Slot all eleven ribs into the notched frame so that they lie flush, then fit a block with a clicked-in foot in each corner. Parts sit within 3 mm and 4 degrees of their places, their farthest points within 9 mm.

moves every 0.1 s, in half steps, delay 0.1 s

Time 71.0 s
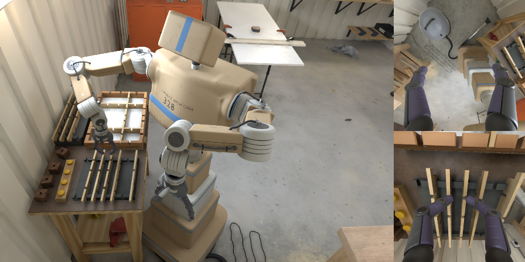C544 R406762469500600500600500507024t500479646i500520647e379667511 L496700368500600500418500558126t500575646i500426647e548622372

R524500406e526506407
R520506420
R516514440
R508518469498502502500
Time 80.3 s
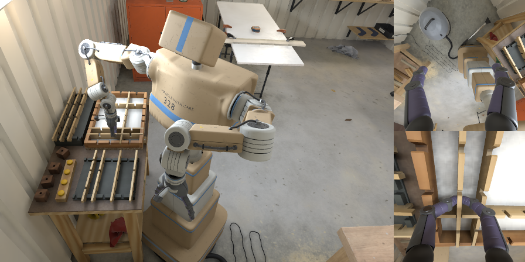C544 R405771513500600503492497600001t500491644i500509646e385664547 L496700368500600500418500558126t500575646i500426647e548623372

R500516502t500531479i500454463
R500516502
hold
hold
R502504502t500516491i500472485
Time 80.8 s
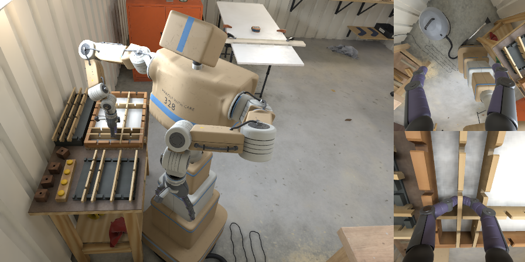C544 R405771512499600503492497600001t500492643i500510645e385664547 L496701368500600500418500558126t500575646i500426647e548623372

R501494504t500499500i500499500
R502484502t500498500i500501500
R500474498498502500500t500497500i500504500
R497458477496516499500t500493500i500509500
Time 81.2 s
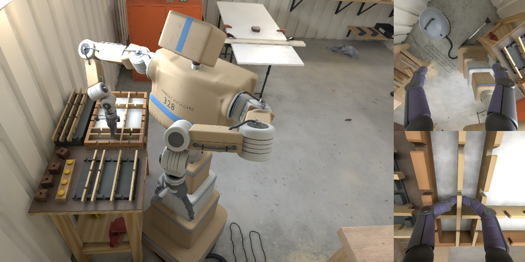C544 R405769512500600503492497600007t500488644i500512646e385663548 L495700368500600500418500558126t500575646i500426647e548623372

R494450451494534501500t500490501i500510500
R487466426496550501500t500494502i500508500e477500441
R482488409500562500500t500497501i500503500e467508409
R477496400502568500500e471512397
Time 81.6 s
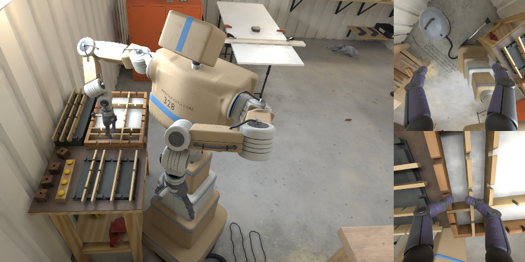C544 R402762501500600499520501598025t500480645i500521646e381662538 L496700368500600500418500558126t500575646i500426647e548623372

R479498400500570500500e481508401
R481498401500570500500
R482498403500568500500
R483498399500570502500
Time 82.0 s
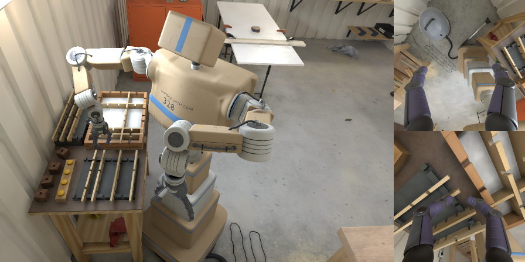C544 R398762482500600500561500580025t500479645i500521646e378664523 L495700368500600500418500558126t500575646i500426647e548623372

R481498401500570502500
R481498401498570502500
R482500409498564502500
R484506419498556500500
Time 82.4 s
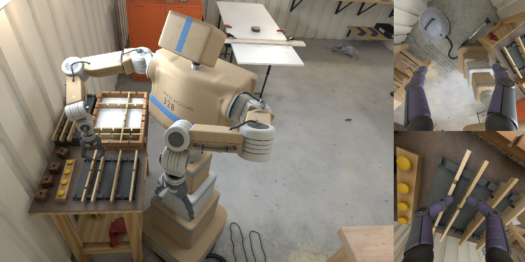C544 R392763458500600500594500534025t500479645i500521646e381667500 L496700368500600500418500558126t500575646i500426647e548623372

R488512438498544500500
R492518465500526502500
R498518488500512502500
R500510498
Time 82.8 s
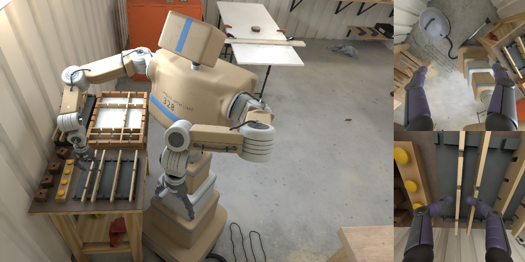C544 R390766447501600501600499508025t500479645i500521646e383669493 L496700368500600500418500558126t500575646i500426647e548622372

R502502502
hold
hold
hold
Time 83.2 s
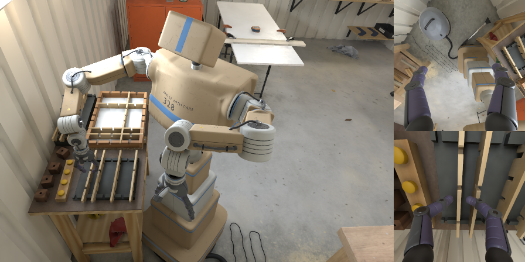C544 R389767446500600500600500506025t500479645i500521646e384670492 L496700368500600500418500558126t500575646i500426647e548622372

R502512502t500504500i500496500
R502526502
R502526502
R502518502t500504500i500496500
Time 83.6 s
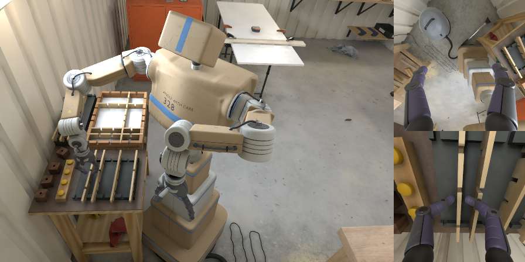C544 R389771446500600500600500506019t500483645i500518646e384672492 L496700368500600500418500558126t500575646i500426647e548623372

R504510502i500496501
Rt500504500i500496500
Rt500504500i500495500
Rt500504501i500495500
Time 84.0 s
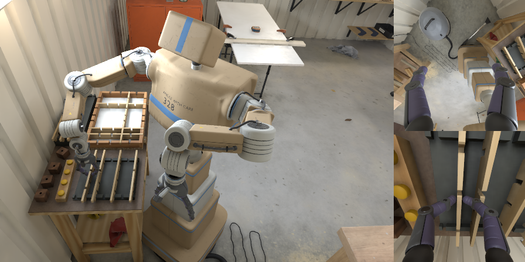C544 R389773447500600500600500506010t500487645i500514647e385674492 L496700368500600500418500558126t500575646i500426647e548623372

Rt500504501i500495500
R502494500t500504498i500492497
R502484500t500516491i500475486
R502470502498498500500t500527482i500461472
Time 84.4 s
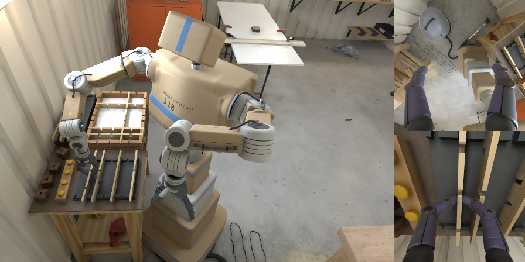C544 R389773447500600500600500506005t500489646i500511647e385674492 L496700368500600500418500558126t500575646i500426647e548623372

R502448502496498499500t500530480i500458468
R503432506494498499500i500458468e483460520
R505430521494492499500
R506438545496482499500t500528482
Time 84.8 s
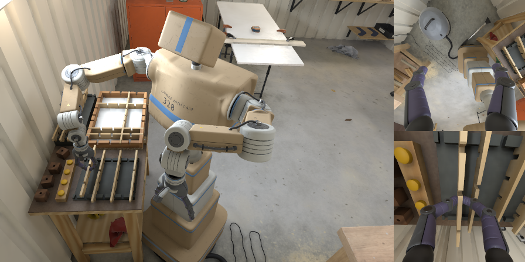C544 R389762447500600496600500508002t500491644i500510646e382668495 L496700368500600500418500558126t500575646i500426647e548622372

R511462574498470498500
R512482594500460498500
R513494604502454498500
R514498611502452498500
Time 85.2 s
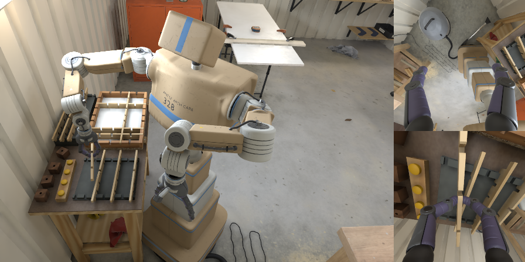C544 R392755466502600496593500536002t500491644i500510646e378662516 L496700368500600500418500558126t500575646i500426647e548623372

R516498611502454498500
R514496607502454498500
R515496605502454498500
R514498607502454498500
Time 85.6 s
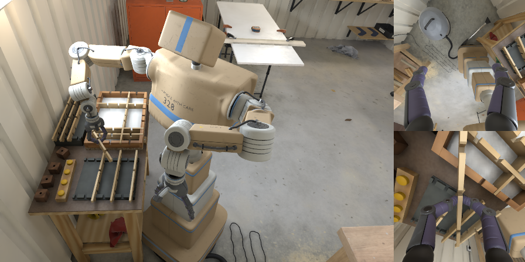C544 R394755487504600497578499562002t500491644i500510646e379661532 L496700368500600500418500558126t500575646i500426647e548623372

R514498607502454498500
R514496609502452498500
R516496609502452498500
R516496607502454500500
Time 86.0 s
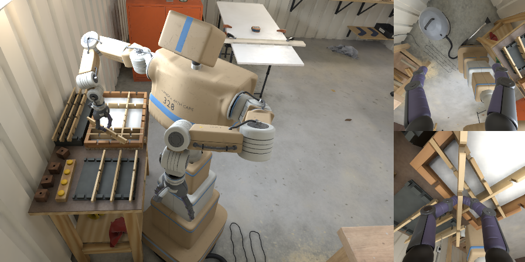C544 R398755513506600500549497587002t500491644i500510646e390656558 L496700368500600500418500558126t500575646i500426647e548623372

R515496605502454500500e566478583
R515496605502452498500e573478578
R514498607502452498500e579476573
R513498603502454500500
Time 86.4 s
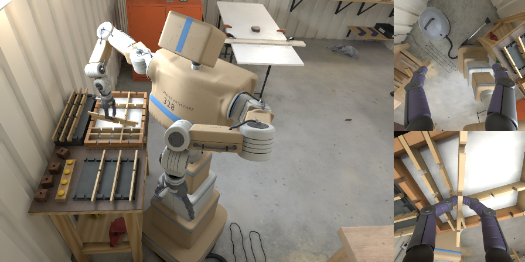C544 R400755533506600503521496598002t500491644i500510646e402653571 L496700368500600500418500558126t500575646i500426647e548623372

R513500590502460500500
R511502572502468500500
R508506543502480500500
R505510523500490500500
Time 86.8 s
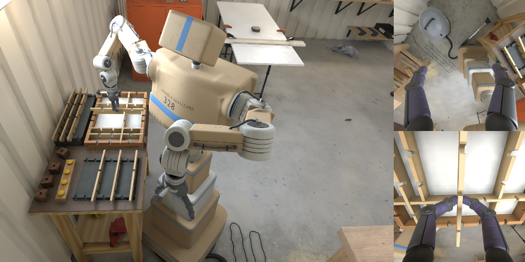C544 R402756550505600505495495600002t500491644i500510646e416647581 L496700368500600500418500558126t500575646i500426647e548623372

R503506508500496500500
hold
hold
hold
R502498500
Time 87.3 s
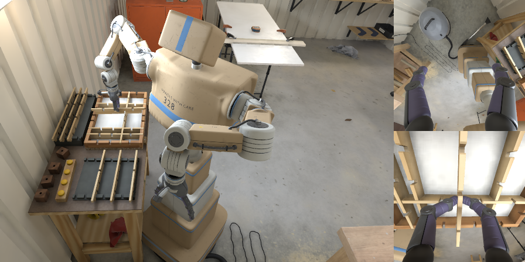C544 R402757552505600505492495600002t500491644i500510646e417647581 L496700368500600500418500558126t500575646i500426647e548623372

hold
hold
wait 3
R502508500
R502518498
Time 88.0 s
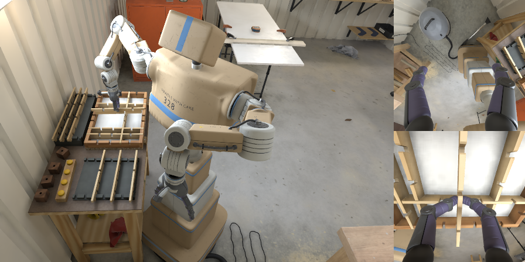C544 R402758552505600505492495600002t500491644i500510646e417647581 L496700368500600500418500558126t500575646i500426647e548623372

R498514498
R494506499
R498504500501500506500
R504508501500500512500e511512507
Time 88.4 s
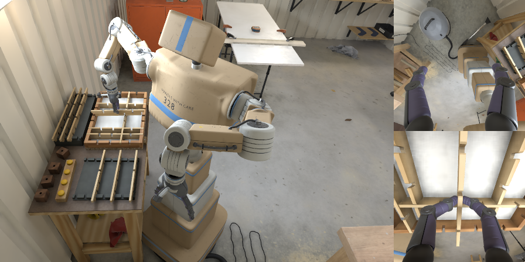C544 R402761552505600506492495600002t500491644i500510646e414649580 L496700368500600500418500558126t500575646i500426647e548623372

R506514501
R506518501
R504524501
R502526500
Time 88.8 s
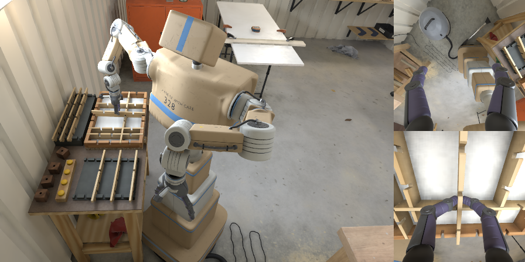C544 R402764552500600506492494600002t500492644i500510646e415651581 L496700368500600500418500558126t500575646i500426647e548623372

hold
R502510500
hold
hold
